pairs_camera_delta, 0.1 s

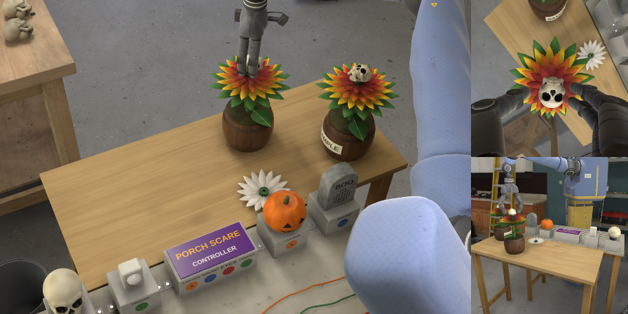R 43 -262 1807, -3 65 76, -21 74 -64, 72, tips 0 -48 176, 15 47 179, -15 46 178. Base. Camera 1499, 2 -65 -76

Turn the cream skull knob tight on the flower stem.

position x=-1 y=-1 z=+1 rotation rx=+0.5 ry=-16.0 rz=-18.6 thumb thumb_x=+0 thumb_y=+0 thumb_z=+1 index index_x=+0 index_y=+0 index_z=+0 middle middle_x=+0 middle_y=+1 middle_z=+0 | base forward=+0 left=+0 turn_left=+0.0
